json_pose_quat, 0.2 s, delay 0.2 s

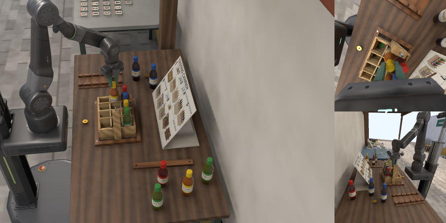R 425 133 204, 0 0 -100, 84 55 0, 25. Base. Camera 438 -1366 1500, 13 69 -71, 99 -14 4
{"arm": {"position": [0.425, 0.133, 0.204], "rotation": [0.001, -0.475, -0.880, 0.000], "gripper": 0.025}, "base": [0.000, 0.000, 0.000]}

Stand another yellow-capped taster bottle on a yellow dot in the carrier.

{"arm": {"position": [0.425, 0.134, 0.173], "rotation": [0.001, -0.475, -0.880, 0.001], "gripper": 0.000}}
